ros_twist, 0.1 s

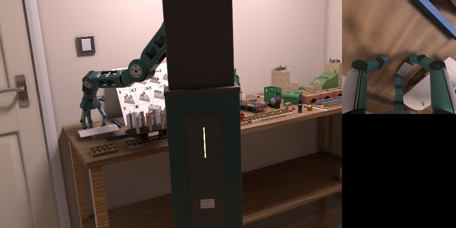R 357 481 15, 0 0 -100, -87 -49 0, 56, tips 0 -36 153, 32 18 152, -32 18 152. Base. Camera -1217 78 436, 97 2 -24, 0 -100 -7

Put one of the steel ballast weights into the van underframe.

twist: {linear: {x: 0.000, y: 0.000, z: 0.000}, angular: {x: 0.00, y: 0.00, z: 0.00}}
gripper: {position: 0.044}
thumb: {thumb_x: 0.000, thumb_y: 0.000, thumb_z: 0.000}
index: {index_x: 0.000, index_y: 0.000, index_z: 0.000}
middle: {middle_x: 0.000, middle_y: 0.000, middle_z: 0.000}
cmd_vel: {linear: {x: 0.000, y: 0.000}, angular: {z: 0.00}}
